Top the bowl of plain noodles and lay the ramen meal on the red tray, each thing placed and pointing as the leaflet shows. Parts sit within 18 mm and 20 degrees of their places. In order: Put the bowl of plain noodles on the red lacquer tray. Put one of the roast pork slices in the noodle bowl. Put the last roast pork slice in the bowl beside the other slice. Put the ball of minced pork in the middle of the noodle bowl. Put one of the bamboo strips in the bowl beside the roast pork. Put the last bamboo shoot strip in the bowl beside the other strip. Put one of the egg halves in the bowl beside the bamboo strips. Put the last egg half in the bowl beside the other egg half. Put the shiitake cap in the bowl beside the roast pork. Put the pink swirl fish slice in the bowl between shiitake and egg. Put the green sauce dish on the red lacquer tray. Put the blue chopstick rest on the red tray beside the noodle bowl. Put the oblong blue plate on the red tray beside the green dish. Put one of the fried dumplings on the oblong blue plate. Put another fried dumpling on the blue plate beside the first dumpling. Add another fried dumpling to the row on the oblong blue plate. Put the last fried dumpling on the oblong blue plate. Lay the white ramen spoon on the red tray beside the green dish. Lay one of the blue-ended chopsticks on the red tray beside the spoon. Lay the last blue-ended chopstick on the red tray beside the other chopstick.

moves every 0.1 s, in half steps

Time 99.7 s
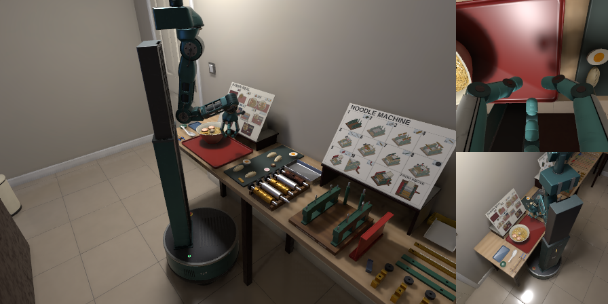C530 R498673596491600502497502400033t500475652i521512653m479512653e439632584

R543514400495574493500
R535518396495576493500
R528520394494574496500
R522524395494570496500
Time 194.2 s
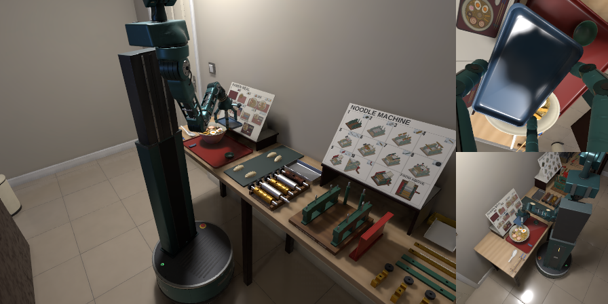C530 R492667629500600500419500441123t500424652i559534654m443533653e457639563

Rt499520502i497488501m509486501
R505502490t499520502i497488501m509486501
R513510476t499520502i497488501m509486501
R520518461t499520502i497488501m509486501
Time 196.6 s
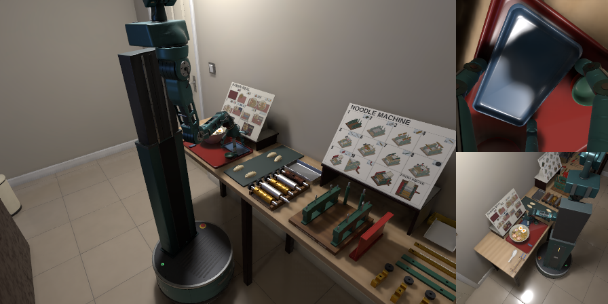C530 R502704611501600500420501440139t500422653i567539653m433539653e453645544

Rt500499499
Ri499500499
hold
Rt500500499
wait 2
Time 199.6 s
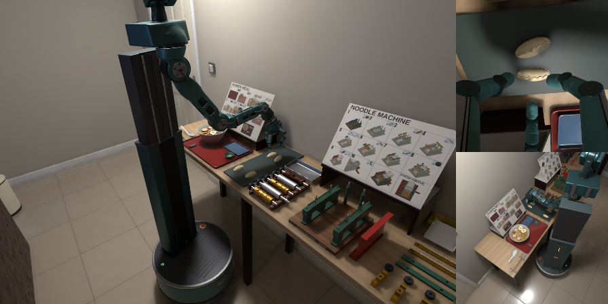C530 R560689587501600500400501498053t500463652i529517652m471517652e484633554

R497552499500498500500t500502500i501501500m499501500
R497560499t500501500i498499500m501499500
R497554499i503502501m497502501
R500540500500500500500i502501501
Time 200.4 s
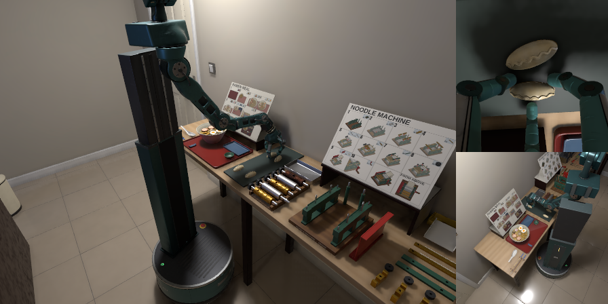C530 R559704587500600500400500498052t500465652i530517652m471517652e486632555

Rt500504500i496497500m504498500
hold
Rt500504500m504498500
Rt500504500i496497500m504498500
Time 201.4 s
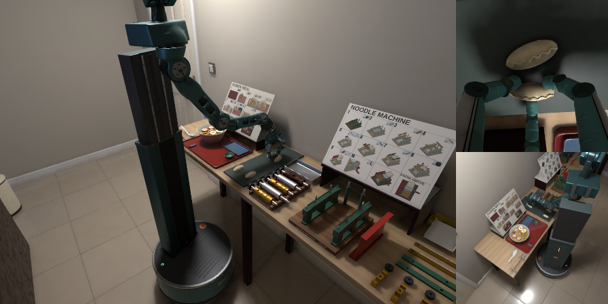C530 R559704587500600500400500498037t500473652i523513653m477513653e486632555

Rt500504499i495497498m506497498
hold
hold
R491482499
R476464498
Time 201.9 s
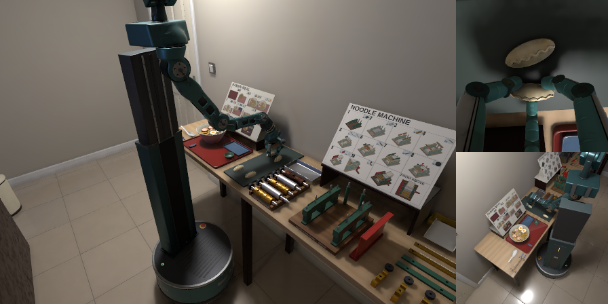C530 R558702587500600500400500498033t500475652i521512652m478513652e485632554

R444464497500498500500
R415478494500496500500
R401490497500494500500
R400494506501492502500
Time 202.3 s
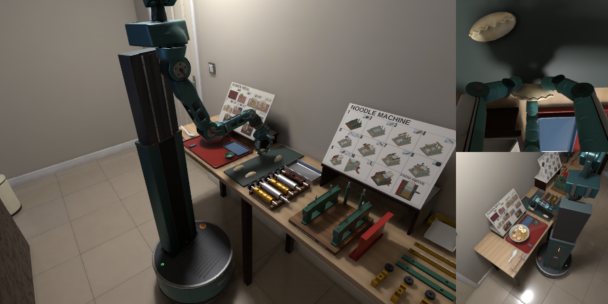C530 R540697586501600500400501494033t500475652i521512652m479512652e470640549

R405498525499492503500
R411498542499494503500
R421500558501494502500
R430506565
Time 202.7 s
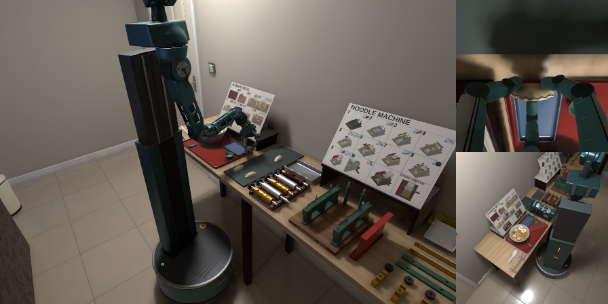C530 R522697596501600501401501489033t500475652i521512652m479512652e459643546

R444520556498496501500
R459530540
R478532523
R494528506503500501500i498499499m503498498
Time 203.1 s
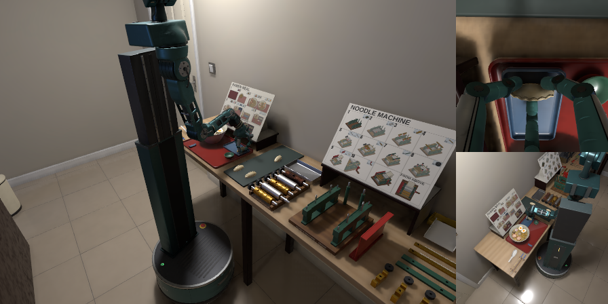C530 R515702604501600499401501488032t500475652i521512652m479512652e458643549

R500518500t500501500i499500500m501499500
Rt500499500i501500500m499500500
Rt500498500i501501500m499501500
Rt500497500i502501500m498501500
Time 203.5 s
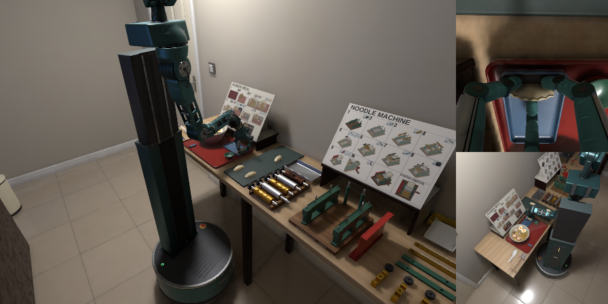C530 R515704604500600500401500488035t500473652i522512652m477513652e458643549

Rt500497500i503501500m498501500
Rm498501500
Ri503502500m498501500
Rm498501500
Rt500499500
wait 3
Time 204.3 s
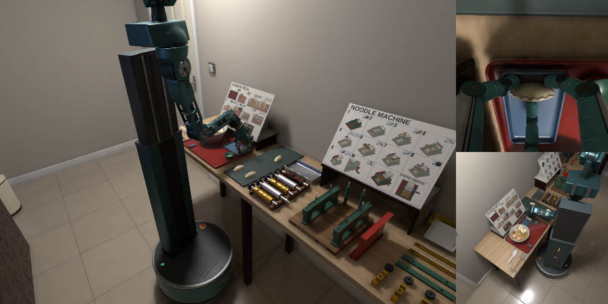C530 R515704604500600500401500488043t500470652i526515652m474515652e458643549

R503476497
R511454494500502500500t500498500i502501500m498501500
R537448478500506500500
R563454463500508500500t500497500i503502500m497502500
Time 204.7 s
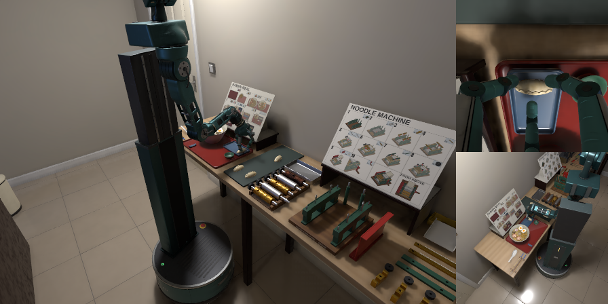C530 R518697602500600500400500490046t500469652i527515652m473516652e459643549

R579468453500510500500
R586480448500514500500
R587488448498516501500
R588490449500516500500
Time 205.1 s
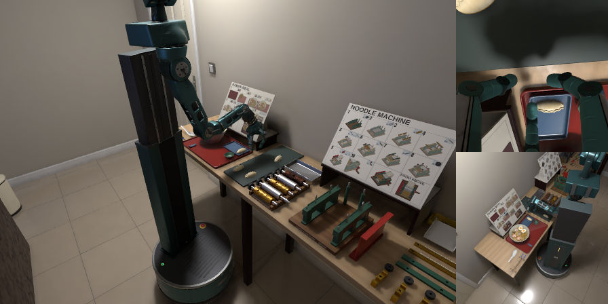C530 R536692591500600500400500500050t500467652i529517652m471517653e467641550

R587492448499516498500
R585492446499514498500
R582490450499512498500
R575492454499510498500
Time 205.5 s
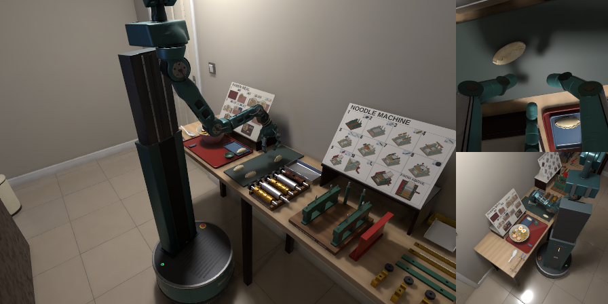C530 R552690581500600500400500509050t500467652i529517652m471517653e479637550

R559494464499508498500
R544494474
R523496487500502500500
hold
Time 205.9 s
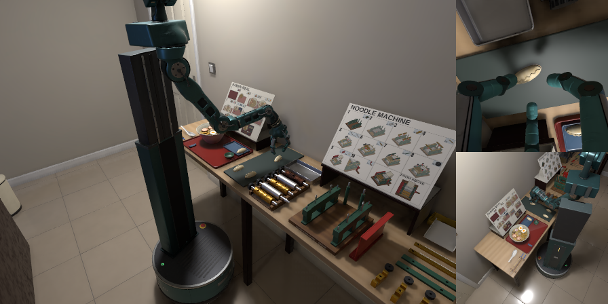C530 R564689574500600500401500514050t500467652i529517652m471517653e486633550

hold
hold
R499526498
R501552496500498500500
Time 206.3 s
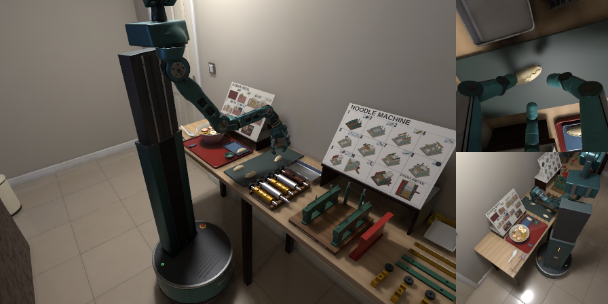C530 R564690574500600500401500514050t500467652i529517652m471517653e486633550

R498560494
R499554498
R500542500
R500526500
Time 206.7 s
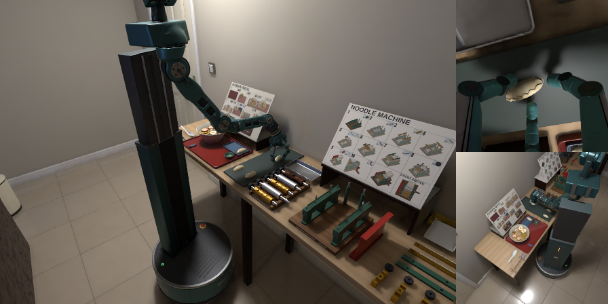C530 R564703573499600500401499513050t500467652i529517652m471517653e487632550

R500512500
hold
R500500500
Rt500502500i498499500m502499500
Rt500504500i496498500m504498500
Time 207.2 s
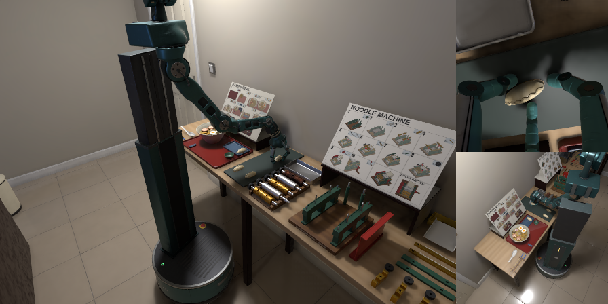C530 R564704573500600500401500513049t500468652i528516652m471516652e487632550

hold
Rt500504500i496498500m504498500
Rt500504500i496498500m504498500
Rt500504500i496498500m504498500
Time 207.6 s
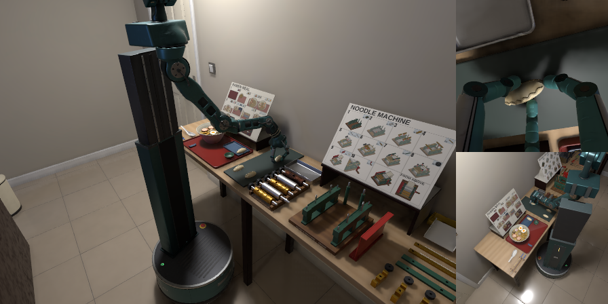C530 R564704573500600500401500513038t500473652i524514652m476514652e487632550

Rt500504500i496498500m504498500
Rt500504500i496498500m504498500
Rt500504500i496498500m504498500
Rt500501500i498499499m502499499
Rt500503499i495497498m505497498
hold
Rt500504498i495497498m506497498
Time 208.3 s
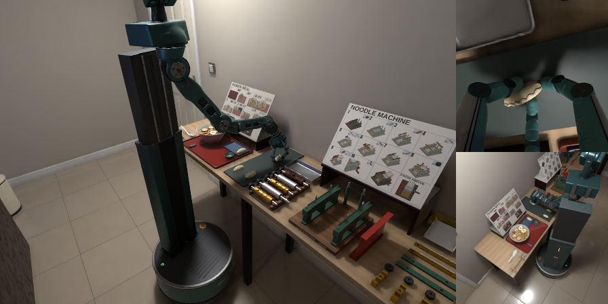C530 R564704573500600500401500513031t500476652i520512652m479512652e487632550

hold
hold
R486480503499500498500t500504499
R467462510499502496500
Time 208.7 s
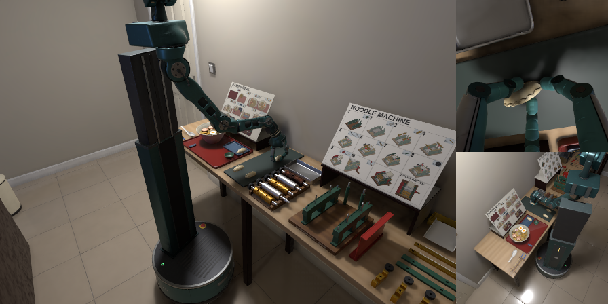C530 R564704573500600500401500513030t500477652i520511652m480511652e486633550

R434464517496506495500
R404476524493508492500
R392488530490512489500
R391494535487514488500
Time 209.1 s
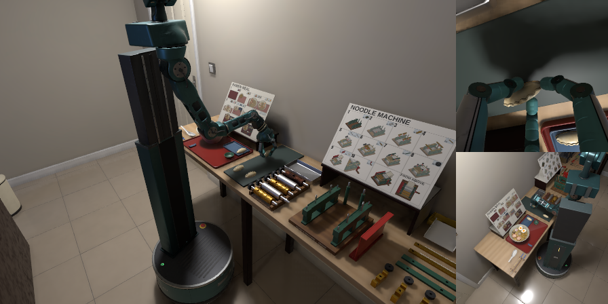C530 R545697578507600495402508519029t500477652i520511652m480511652e469641548

R395496544487516488500
R401496555485516488500
R407498567485516488500
R414498575485514488500
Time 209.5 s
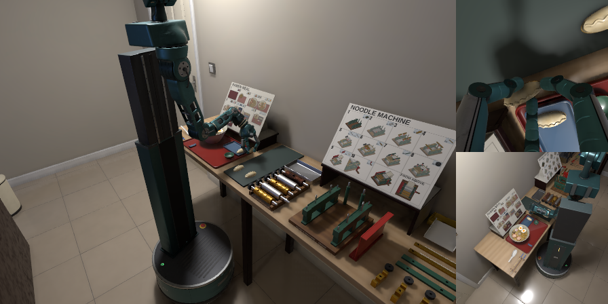C530 R524696589516597484406520529029t500477652i519511652m481511652e459643551

R421498581486514490500
R427500586489512493500
R438512575492510494500
R451526560495506498500
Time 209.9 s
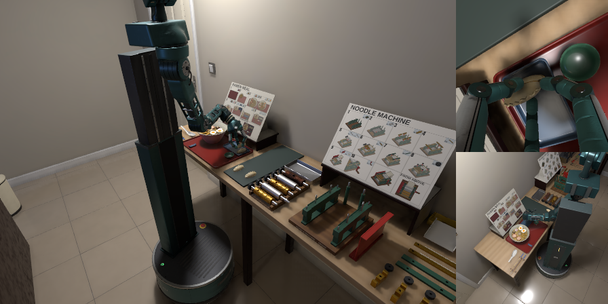C530 R509696605521594474411529535028t500477652i519511652m481511652e458638565

R472532533
R490532512t500502499i498498499m503498499
R498520501500500500500t500501500i499499500m501499500
Rt500499500i501500500m499500500
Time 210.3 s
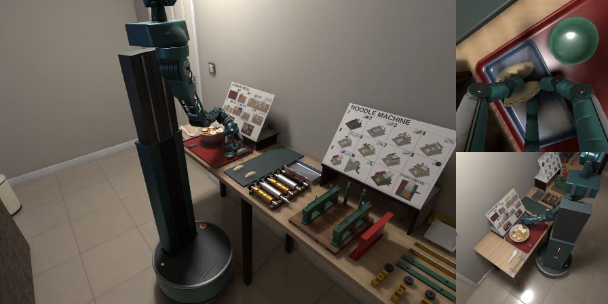C530 R505702610521594473411530535029t500477652i519511652m481511652e458635572

Rt500499500i501501500m499501500
Rt500498500i502501500m498501500
Rt500497500i503502500m498501500
Rt500495500i504503500m496503500
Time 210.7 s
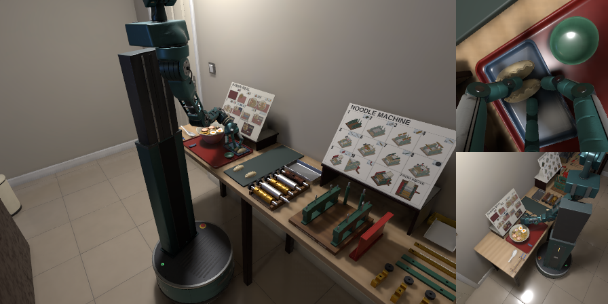C530 R505702610521594473411530535033t500475652i521512652m479512652e458635572

Ri504502500
Rt500497500m497502500
Ri503502501
hold
Ri503502501
Ri504502501
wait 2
